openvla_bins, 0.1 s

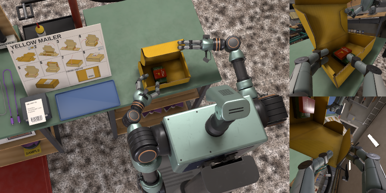R 169 -239 1739, -100 1 6, -6 12 -99, 33, tips 0 -20 144, 12 31 147, -12 28 147. L 31 -75 1795, 39 -74 55, 87 50 5, 46, tips 0 32 145, 12 -31 146, -12 -31 146. Base. Camera 2583, 4 -34 -94

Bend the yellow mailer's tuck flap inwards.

127 128 132 119 128 131 76 128 127 128 128 128 128 128 128 128 128 128 128 128 128 128 101 128 128 128 128 128 128 128 128 128 128 128 128
